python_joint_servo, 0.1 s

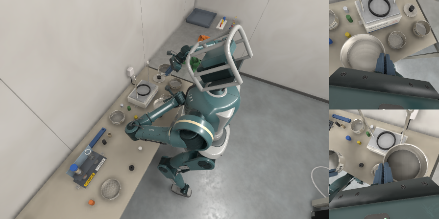R joints 65 89 -64 137 -97 56 15, 386 -259 244, 46 34 -82, 57 -82 -2, 3. L joints 66 9 -87 136 -144 102 80, 283 -65 190, 46 -34 -82, -58 -81 1, 4. Torso joints 395. Base. Camera 34 604 1085, 22 -55 -81, -90 -43 4
right.servo_j([1.132, 1.562, -1.111, 2.397, -1.696, 0.986, 0.269])
right.gripper.move(0.003)
left.servo_j([1.146, 0.156, -1.522, 2.373, -2.511, 1.776, 1.388])
left.gripper.move(0.004)
torso.move(0.395)
base.move(0.000, 0.000, 0.000)

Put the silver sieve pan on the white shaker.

right.servo_j([1.132, 1.564, -1.110, 2.400, -1.699, 0.986, 0.271])
right.gripper.move(0.000)
left.servo_j([1.147, 0.153, -1.523, 2.375, -2.512, 1.781, 1.389])
left.gripper.move(0.000)
base.move(0.015, -0.032, 0.000)
